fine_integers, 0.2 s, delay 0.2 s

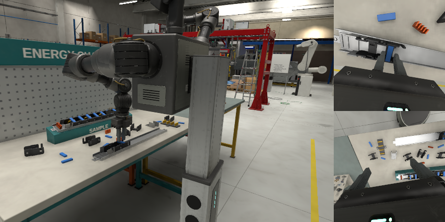R 326 -490 444, 0 0 -100, 0 100 0, 110. L 360 -31 60, 7 -1 -100, -11 -99 0, 24. Base. Camera -346 802 476, 45 -86 -23, -88 -47 4
32638,-49027,44380,3,-31411,-12,11000,36037,-3124,6013,31293,-1738,1173,2379,0,0,0

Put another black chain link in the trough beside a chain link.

32616,-49032,44373,7,-31414,-8,11000,36008,-3043,13025,31306,-1744,1166,2379,0,0,0
